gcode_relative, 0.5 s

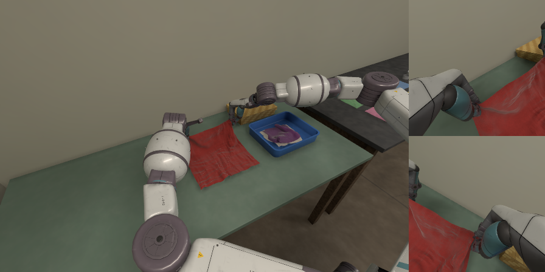R 917 -88 130, 10 21 -97, 99 0 10, 0, tips 22 50 153, 31 64 155, 6 57 153. L 963 183 126, 4 -19 -98, -96 28 -9, 0, tips 18 -50 154, 26 -64 155, 6 -60 152. Base. Camera 278 513 773, 64 -41 -65, -58 -82 -5

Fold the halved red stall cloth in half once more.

T1 G91 G1 X6.0 Y-1.5 Z-6.3 A0.0 B-0.3 C0.1 S0.0
T2 G91 G1 X5.9 Y-0.8 Z-5.9 A-0.1 B-0.2 C0.4 S0.0
